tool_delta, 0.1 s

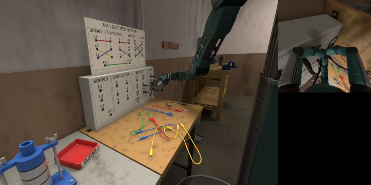R 113 273 1058, -74 68 5, 45 54 -71, 7, tips 0 -8 133, 11 6 137, -13 8 137. Base. Camera 381, -1 27 96, 100 4 0

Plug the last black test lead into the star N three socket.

R499500501503503504493t500502500i490494493m510494493 B500500500
